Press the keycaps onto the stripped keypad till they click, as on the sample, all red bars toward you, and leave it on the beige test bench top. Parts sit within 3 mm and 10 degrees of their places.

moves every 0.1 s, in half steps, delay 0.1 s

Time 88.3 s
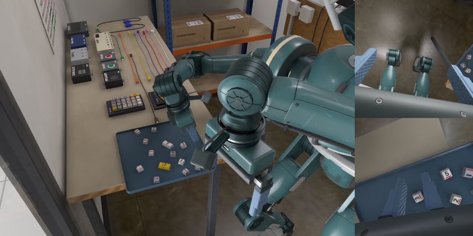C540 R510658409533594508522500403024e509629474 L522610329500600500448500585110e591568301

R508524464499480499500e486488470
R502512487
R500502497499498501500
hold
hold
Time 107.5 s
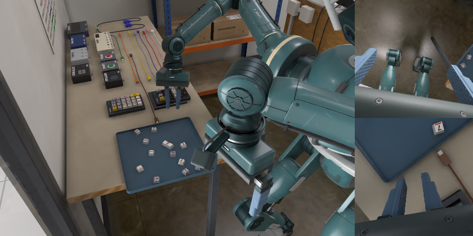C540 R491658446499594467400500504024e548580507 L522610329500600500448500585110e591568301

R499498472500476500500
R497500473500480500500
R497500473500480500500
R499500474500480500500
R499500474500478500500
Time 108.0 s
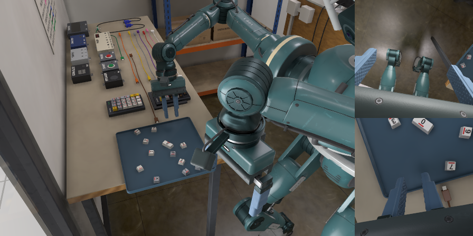C540 R490658437508594467403500477024e539591506 L522610329500600500448500585110e591568301

R499500474499478501500e472588498
R500502476499478501500e465644488
R496500474500476500500e459668467
R495502467500472500500e454636442
R498502456500466500500
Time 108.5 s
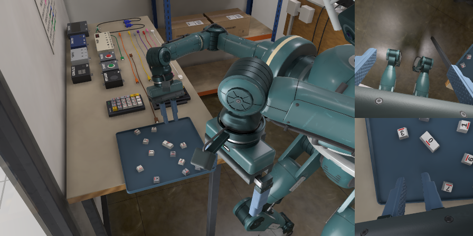C540 R490658430514594469409500458024e530620503 L522610329500600500448500585110e591568301

R498502453501462499500
R497500455500462500500
R495504456500462500500
R497518455500462500500e469508453
R498526459500466500500e474496465
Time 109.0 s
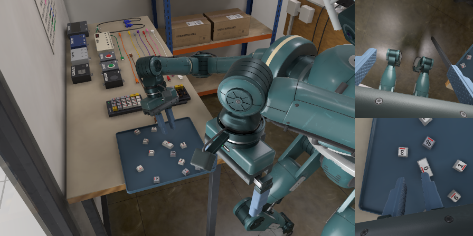C540 R489658418524594476429500430024e518637485 L522610329500600500448500585110e591568301

R498518477500482500500e487496482
hold
R500500500499500501500
hold
hold
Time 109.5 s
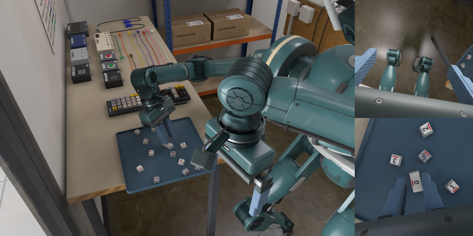C540 R488662412528594480441500419024e514636480 L522610329500600500448500585110e591568301

R501510499
R503520497e501496504
R503522497500498500500e501492507
R500514500e501492507
R500508500500500500500e500494503
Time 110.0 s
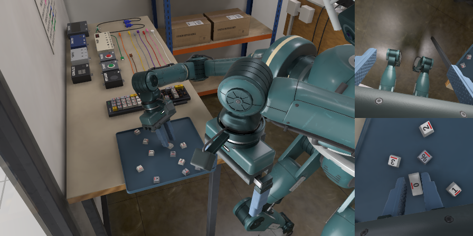C540 R489665412528594480441500419024e515636481 L522610329500600500448500585110e591568301

Re500498500
hold
hold
R500500500500500500494
hold
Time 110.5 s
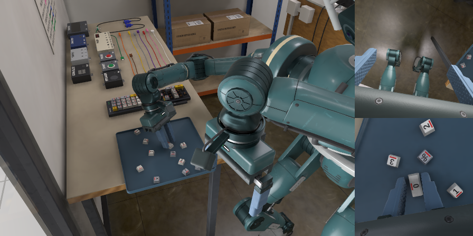C540 R489666412528594480441500419020e515635482 L522610329500600500448500585110e591568301

R500500500500500500494
hold
R500500500500500500495
hold
R500498500500500500495
R500486500e496488501
R500472503e495474507
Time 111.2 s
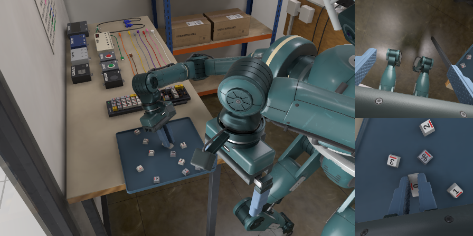C540 R489666412528594480441500419013e515635482 L522610329500600500448500585110e591568301

R506460522500506500500
R512458546500512500500
R516470575500520500500
R519486596500526500500
R524494605500528500500
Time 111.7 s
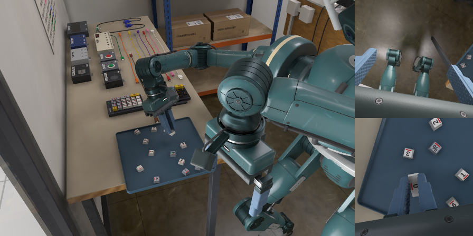C540 R491657421525594478434500424013e519626492 L522610329500600500448500585110e591568301

R524496605499528499500
R521498605501528499500e600364555
R520498606501530499500e601384535
R521500607500530500500e594412521
R521500607500528500500
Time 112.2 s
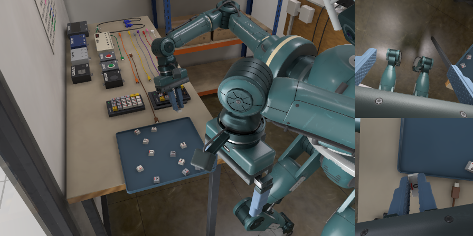C540 R497656449519594472417500445013e545594511 L522610329500600500447500585110e591568301

R521500607500528500500
R520500603500528500500
R515506580500522500500
R510514553501514499500
R504512526
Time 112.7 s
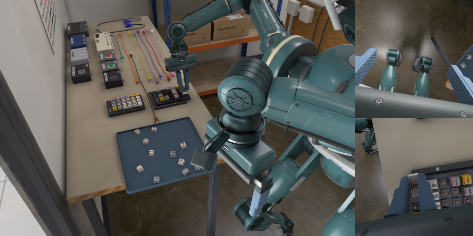C540 R502657476511594467405499467013e566581513 L522610329500600500448500585110e591568300

R502504509
hold
hold
R499510499
R499518499
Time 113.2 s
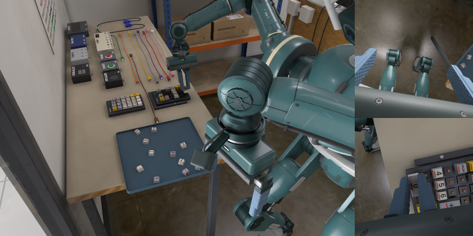C540 R503658480511594467405500470013e567581513 L522610329500600500448500585110e591568300

R499524499
R500524500
R500524500
R500530500
R500532500
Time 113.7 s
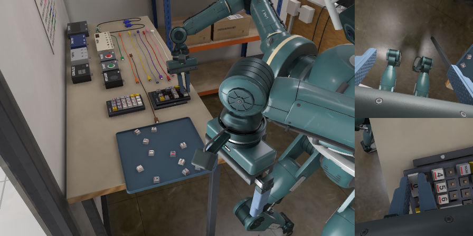C540 R503662480510594467405500470013e565582513 L522609329500600500448500585110e591568300

R500530500
R500514500
R500502500
R500498500
hold
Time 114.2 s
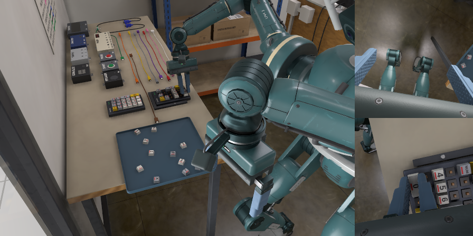C540 R503662480511594467405500470014e565582513 L522610329500600500447500585110e591568300

hold
hold
R500498500501500501510
hold
R500498500500500500500
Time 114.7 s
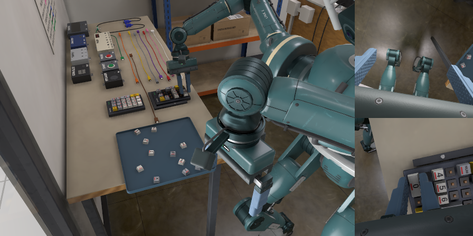C540 R503662480510594468405500470023e565582513 L522610329500600500448500585110e591568301

hold
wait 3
R500498500
R500496500
R500490500
R502482496500498500500
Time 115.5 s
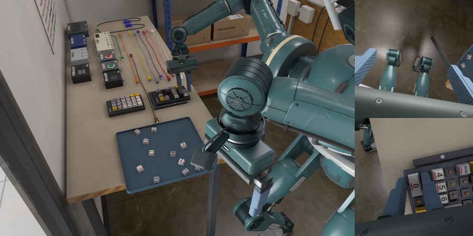C540 R503661480510594468405500470024e566581513 L522610329500600500448500585110e591568301

R499482474500488500500
R496486447500476500500
R490494415500462500500
R488498390500450500500
R487500380500444500500
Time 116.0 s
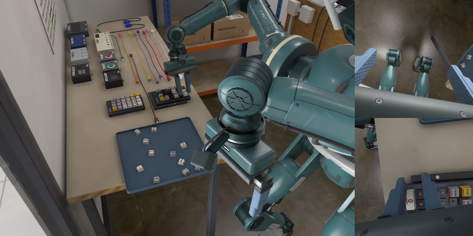C540 R502658469516594470411500454024e560584512 L522610329500600500448500585110e591568301

R488500379500444500500
R489500386500448500500
R489502395500452500500
R486502392499452499500e393642416
R485500384497448500500e396612387
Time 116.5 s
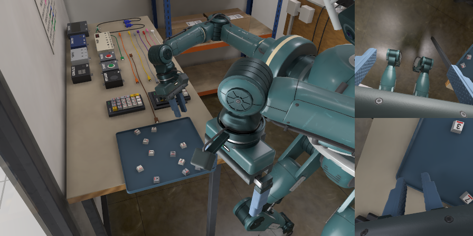C540 R498658438528594482444501417024e532611505 L522610329500600500448500585110e591568301

R484498377499444501500e405560376
R485502379500444500500e418518375
R488512400500454500500e439492396
R491526430500468500500e465486434
R495524464499484501500e485490468
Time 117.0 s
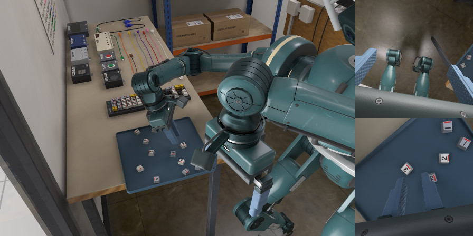C540 R494659407534594497489501401024e508626474 L522610329500600500448500585110e591568301

R496510487499494501500
R500502497
hold
hold
R501508501
R503518500
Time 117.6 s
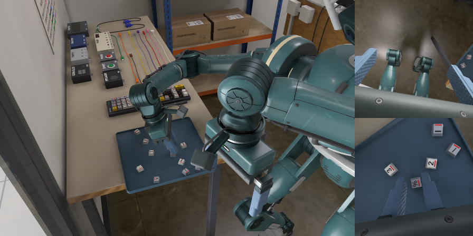C540 R493662402534594499497500400024e506625470 L522610329500600500448500585110e591568301

R501522499
R500518500
R500510500
R500504500
hold
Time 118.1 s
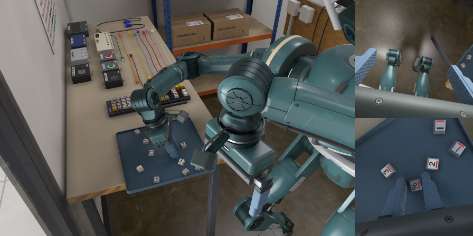C540 R494666402534594499497500400024e506626470 L522610329500600500448500585110e591568300

hold
R500500500500498500494
hold
R500500500500500500494
R500500500500500500494
R500500500500500500495
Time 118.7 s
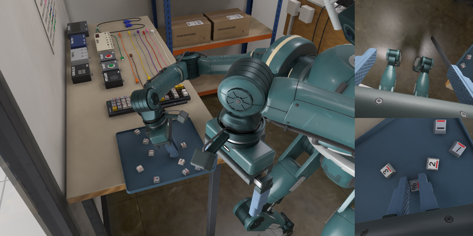C540 R494666402534594500498500400015e506626470 L522610329500600500448500585110e591568301

hold
R500496500
R500482500500500500495
R500468508500494500500e497474505
R495458531500478500500e500460518
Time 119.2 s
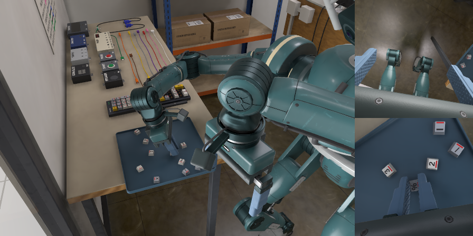C540 R494664402534594500498500400014e506626470 L522610329500600500448500585110e591568301

R489458563500460500500e507450532
R483472598500438500500e517446549
R478488622500422500500e528458561
R475496630500414500500e534478561
R473500629500412500500e540488563
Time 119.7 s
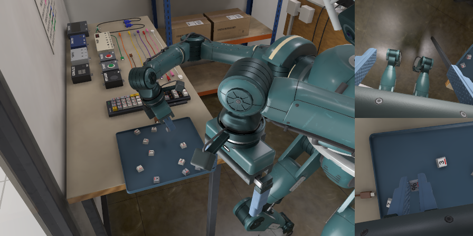C540 R489656426530594516548500412014e510614480 L522610329500600500448500585110e591568301

R472500627500414500500e546490566
R472500627501414501500e554490567
R472502627501412501500
R471502626501412501500
R471500623500414500500
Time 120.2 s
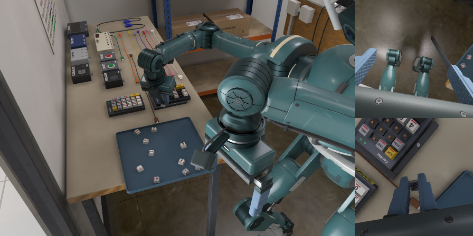C540 R482657461509594533597500474014e524611498 L522610329500600500448500585110e591568300

R474500615500420500500
R480508585501438501500
R487514555501460501500
R493510525500480500500
hold
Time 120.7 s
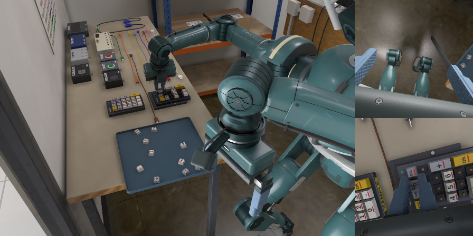C540 R477658484490594533596500529014e542610511 L522610329500600500448500585110e591568300

hold
hold
hold
R500504497500500500492
R499510496
R497514497
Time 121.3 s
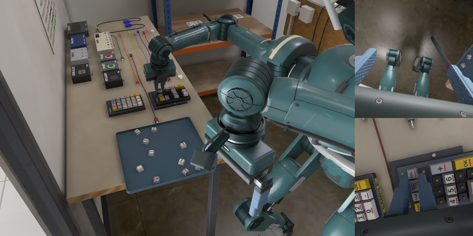C540 R477659484490594533595500530014e542610511 L522610329500600500448500585110e591568300

R499514499
R500516500
R500518500
R500522500
R500532500
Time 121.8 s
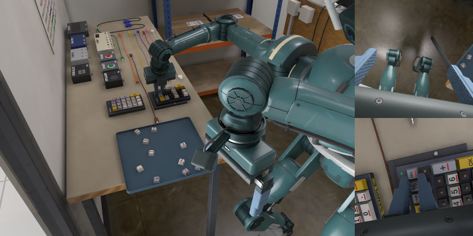C540 R476662483489594533595501530013e542610511 L522610329500600500448500585110e591568301

hold
hold
R500516500
R501504501
R500502500
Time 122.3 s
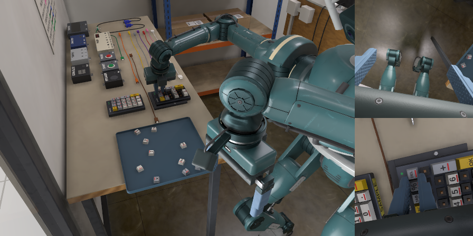C540 R476662483489594533595500530013e542610511 L522610329500600500447500585110e591568300

hold
R500500500
hold
R500500500500498500510
hold
hold
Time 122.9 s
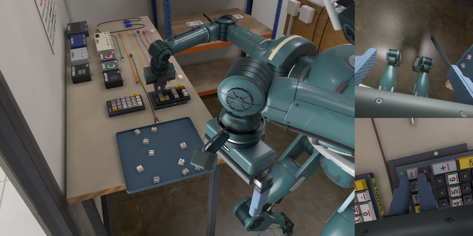C540 R476662483489594533595500531014e542610511 L522610329500600500448500585110e591568301

hold
hold
R500498500
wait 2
R500498500
R500490500
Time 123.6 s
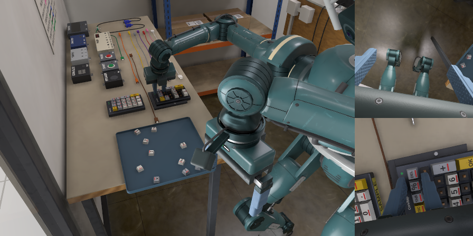C540 R476662483489594533595500531023e542610511 L522610329500600500448500585110e591568301

R500482497500498500500
R499482474500490500500
R497486446500476500500
R493492415500462500500
R492496392500450500500
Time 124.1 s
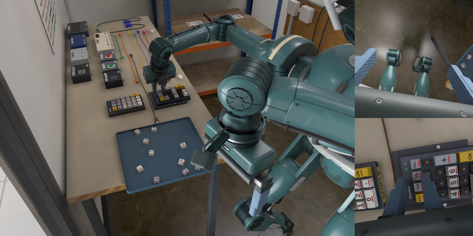C540 R476658478486594531592500539023e540610510 L522610329500600500448500585110e591568301

R492500381500446500500
R491500379500446500500
R490500378500446500500
R491502376500444500500
R494500376500444500500e444500443 Le500502500
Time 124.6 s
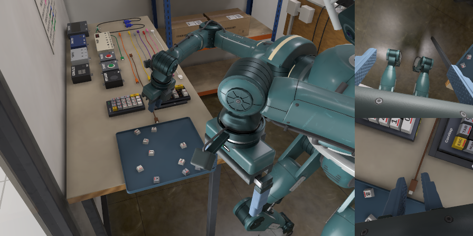C540 R473658446473594522563500578023e525612500 L522610329500600500448500585110e591568301

R494500376500446500500e445498436
R492498378499446501500e450498435
R495504384499448499500
R495516410499458499500
R496528439499472501500
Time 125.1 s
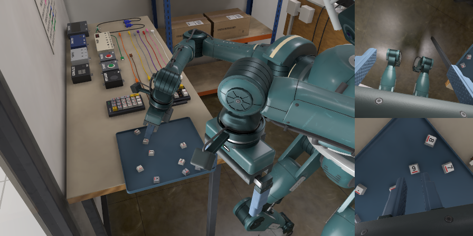C540 R472658413467594506516499599023e511612482 L522610329500600500448500585110e591568301

R499522472499488501500
R500510492
hold
hold
R499508499500498500500
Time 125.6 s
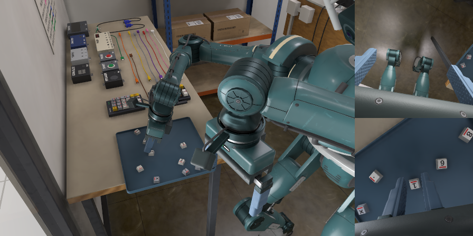C540 R472662405466594501504500600023e508614477 L522610329500600500448500585110e591568301

R500518497
R500520497500498500500
R501516499
R500508500
hold
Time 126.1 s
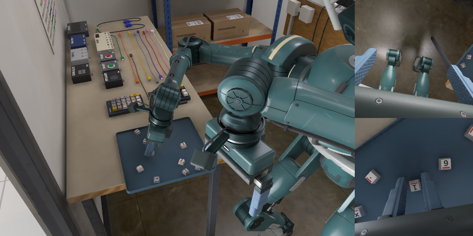C540 R472666404466594501502500600023e508615477 L522610329500600500448500585110e591568300

hold
R500500500
R500500500500500500494
hold
R500500500500500500494
hold
